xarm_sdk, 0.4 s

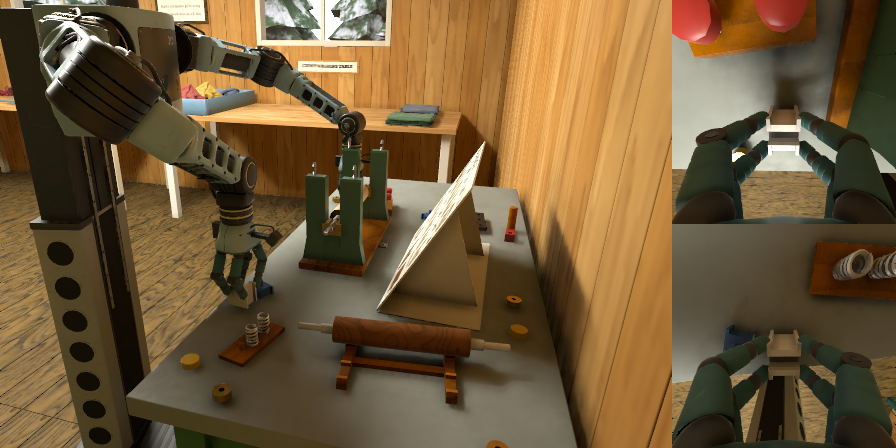R 304 -210 49, 0 1 -100, -39 -92 0, 27, tips 19 -21 130, 19 22 130, -19 21 130, -19 -22 130. L 516 374 47, 0 0 -100, -24 -97 0, 27, tips 19 21 130, 19 -22 131, -19 -22 131, -19 22 130. Base. Camera 502 -1005 481, -2 93 -36, 100 2 1
right.set_servo_cartesian([304.1, -210.0, 48.9, -179.7, 0.1, -23.0])
right.set_gripper_position(204)
right.move_thumb(18.7, -21.3, 129.7)
right.move_index(18.6, 21.7, 130.4)
right.move_middle(-18.6, 21.5, 130.4)
right.move_ring(-18.6, -21.6, 130.1)
left.set_servo_cartesian([516.0, 373.5, 46.6, -179.9, 0.1, -14.1])
left.set_gripper_position(207)
left.move_thumb(18.6, 21.1, 130.1)
left.move_index(18.6, -22.2, 130.5)
left.move_middle(-18.6, -21.8, 130.7)
left.move_ring(-18.6, 21.7, 130.5)
base.move(0.0, 0.0, 0.0)

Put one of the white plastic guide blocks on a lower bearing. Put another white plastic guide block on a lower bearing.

right.set_servo_cartesian([323.6, -189.4, 152.0, -179.6, 0.0, -21.7])
right.set_gripper_position(93)
right.move_thumb(18.7, -0.3, 120.7)
right.move_index(18.6, -11.4, 113.4)
right.move_middle(-18.6, -11.5, 113.4)
right.move_ring(-18.6, 11.3, 113.6)
left.set_servo_cartesian([523.7, 405.2, 132.0, -180.1, -0.3, -13.6])
left.set_gripper_position(95)
left.move_thumb(18.6, 4.0, 123.6)
left.move_index(18.6, 6.2, 118.0)
left.move_middle(-18.6, 6.6, 118.2)
left.move_ring(-18.6, -7.3, 117.5)
